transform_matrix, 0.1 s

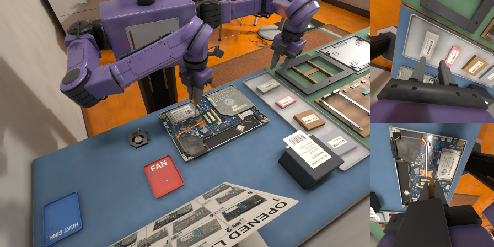R 401 65 937, 0 0 -100, -89 -46 0, 16. L 350 429 922, 0 0 -100, 93 37 0, 34. Base. Camera 846 -97 1390, -60 16 -78, 31 95 -4
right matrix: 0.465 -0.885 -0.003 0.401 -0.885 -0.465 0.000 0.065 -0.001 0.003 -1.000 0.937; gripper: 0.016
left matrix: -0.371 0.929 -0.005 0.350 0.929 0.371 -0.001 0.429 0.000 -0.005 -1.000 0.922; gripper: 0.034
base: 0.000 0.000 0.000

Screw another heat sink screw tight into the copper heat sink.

right matrix: 0.464 -0.886 -0.003 0.402 -0.886 -0.464 0.000 0.065 -0.001 0.003 -1.000 0.934; gripper: 0.000
